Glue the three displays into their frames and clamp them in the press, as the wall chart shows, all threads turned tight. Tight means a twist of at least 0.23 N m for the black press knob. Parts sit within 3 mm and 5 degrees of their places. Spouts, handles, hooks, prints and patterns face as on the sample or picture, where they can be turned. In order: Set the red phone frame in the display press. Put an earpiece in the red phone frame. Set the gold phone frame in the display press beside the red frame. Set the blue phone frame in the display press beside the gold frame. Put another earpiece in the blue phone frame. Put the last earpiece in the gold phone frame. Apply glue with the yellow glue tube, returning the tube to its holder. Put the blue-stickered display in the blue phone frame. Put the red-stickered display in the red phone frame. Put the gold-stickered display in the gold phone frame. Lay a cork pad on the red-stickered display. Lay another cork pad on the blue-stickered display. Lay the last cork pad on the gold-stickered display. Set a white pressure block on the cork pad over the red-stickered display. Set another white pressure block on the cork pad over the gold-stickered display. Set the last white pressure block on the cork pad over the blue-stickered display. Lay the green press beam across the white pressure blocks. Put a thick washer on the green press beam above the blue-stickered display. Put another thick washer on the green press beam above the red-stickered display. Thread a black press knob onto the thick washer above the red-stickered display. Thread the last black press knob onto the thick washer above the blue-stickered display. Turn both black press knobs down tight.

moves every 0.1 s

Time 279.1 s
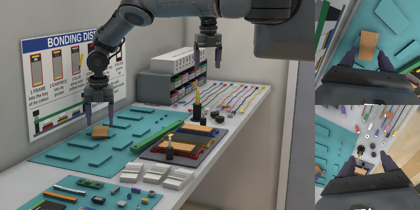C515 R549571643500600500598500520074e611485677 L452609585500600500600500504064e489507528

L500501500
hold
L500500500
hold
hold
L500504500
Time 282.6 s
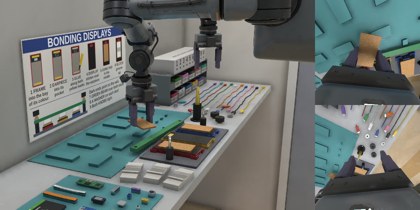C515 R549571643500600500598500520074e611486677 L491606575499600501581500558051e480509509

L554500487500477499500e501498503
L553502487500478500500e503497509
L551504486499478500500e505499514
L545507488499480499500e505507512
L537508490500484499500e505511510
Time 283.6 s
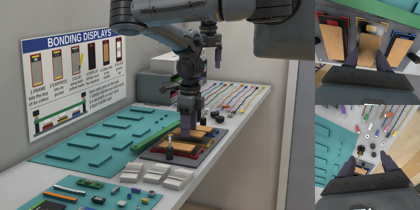C515 R549571643500600500598500520074e611485677 L526611566499600500542500591051e483514515

hold
hold
hold
hold
L499501500501499500500
L499503500502498501500
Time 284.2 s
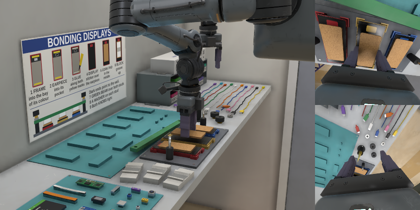C515 R549571643500600500598500520074e611485677 L526612566499600501541499591051e483514515

L499505499
L500506500
L500505500
L500504500500500500510
L500502500500500500509
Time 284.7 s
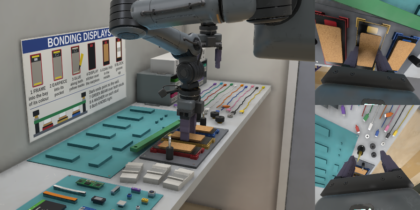C515 R549571643500600500598500520074e611485677 L526614566499600502540499592051e483516514

hold
hold
hold
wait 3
L500495500
L498490499500501500500
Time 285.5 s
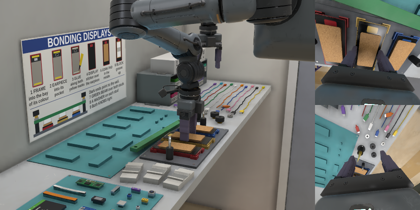C515 R549571643500600500598500520074e611485677 L526614566499600502540499592060e483515514

L489487494500506500500
L479486487500512500496
L469488478499518500500
L462491472499523500500e488480461
L460494467499526500500e489480455
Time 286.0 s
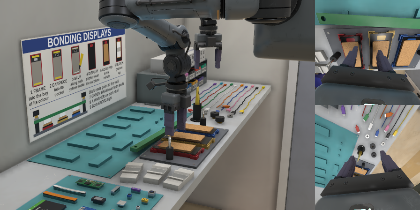C515 R549571643500600500598500520074e611485677 L513607557499600502563499578056e477507501

L461495464499527500500e492483454
L464497460499528500500e495485450
L467499458500529500500e499487450
L470501455499528500500
L475502452499528500500
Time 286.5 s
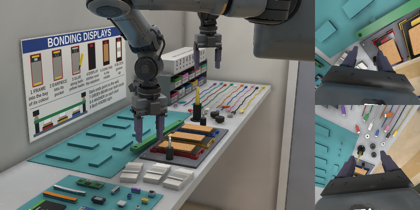C515 R549572643500600500598500520074e611486677 L495606537500600501592500540056e476499474

L478504452500528500500e510501447
Re499499500 L481506451499527500500e513506447
L487508456499523500500
L490510465500518500500e513507465
L495511477500512500500e510510476
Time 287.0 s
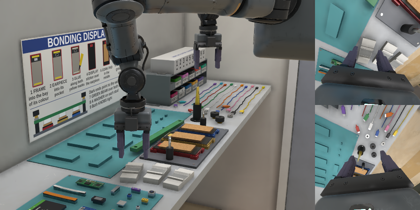C515 R549571643500600500598500520074e611485677 L484609510500600500600500490056e483501447

L498508488500507500500e506509487
L499505496
hold
hold
L499500500
hold
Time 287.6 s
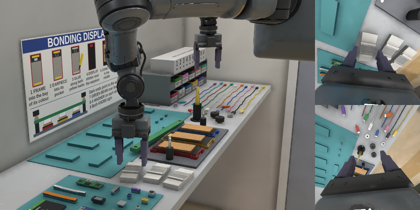C515 R549571643500600500598500520074e611485677 L484612507500600500599500484056e484503444

L500500500
hold
hold
L500505500499500500500
L500510500
L500513501
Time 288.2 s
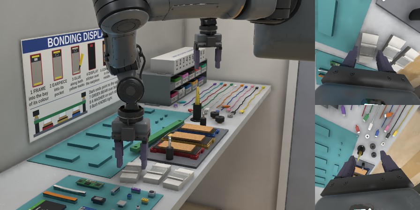C515 R549571643500600500598500520074e611485677 L484615507500600500599499484056e484505445

L500514500
L500512499
L500508500
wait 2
L500500500500500500483
hold
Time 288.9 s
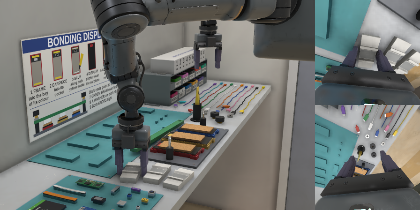C515 R549571643500600500598500520074e611485677 L484619507500600500599499484056e483507447

hold
hold
hold
L500500499500500500493
hold
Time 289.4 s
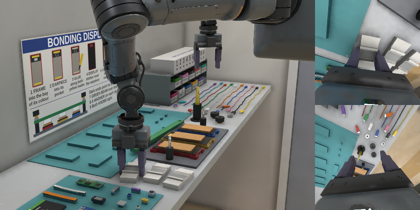C515 R549571643500600500598500520074e611485677 L484619507500600500599499484044e483507447

hold
hold
L500495501
L500490501
L502483503500497500500
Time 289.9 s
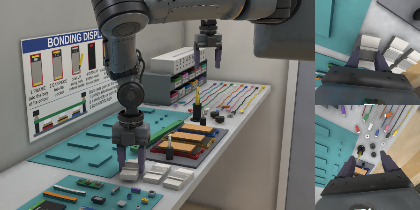C515 R549571643500600500598500520074e611485677 L484616507500600500599500485043e483506446

L506477507500493500500
L512471514500486500500
L518469521500480500500
L523470527500474500500e491488524
Re500500500 L526473530499470500500e488488532
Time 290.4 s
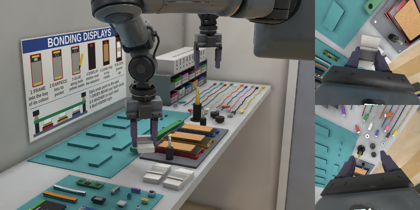C515 R549571643500600500598499520074e610485677 L492602516500600500599500515043e481501451

L528477533500467500500e489491539
L531482535500465500500e489492545
L532488536500463500500e491486554
L531497537500462500500e494493557
L529512533500466499500e497511550
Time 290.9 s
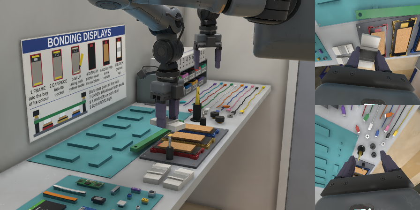C515 R549571643501600500598499520074e610485677 L510594537500600499563501578043e476495478

L525524528500471499500e499521542
L515529518501481500500
L507529509501490501500
L503522503
L501512501500499500500
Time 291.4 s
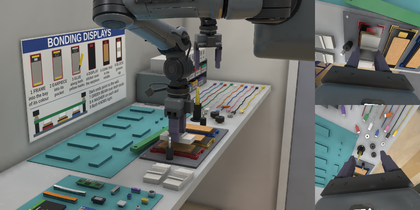C515 R549571643500600500598499520074e610485677 L516608544500600500542500591043e476507492

L500506500
hold
hold
L499500500
hold
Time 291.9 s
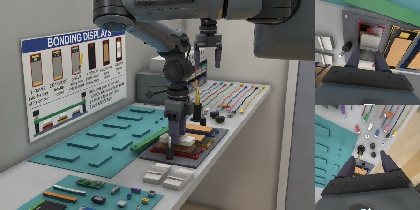C515 R549571643500600500598500520074e611485677 L516609544500600500542500591043e476508492

hold
hold
L501501499501499500500
L501502499501499501500
L500504500
L500506501
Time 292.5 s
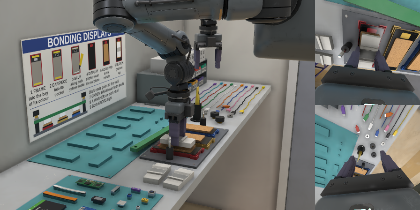C515 R549571643500600500598500520074e611485677 L516611544499600500541500591043e476509492

L500505500
L500504499500500500510
L500502499500500500509
hold
hold
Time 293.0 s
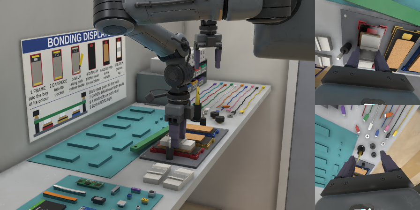C515 R549571643500600500598500520074e611485677 L516612544499600501541500591046e476510492

hold
hold
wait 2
L500496500
L500490500
L499481500500499500500
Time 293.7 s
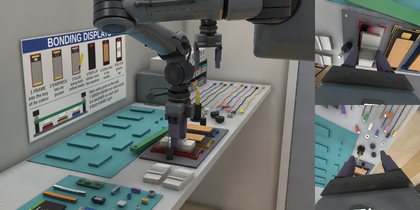C515 R549571643500600500598500520074e611485677 L516610544499600500541500591052e476509492

L497474498500497500500
L491468491500492500500
L485466483500485500504e499470473
L479474472500475499500e501474458
L477484463500466499500e504485447
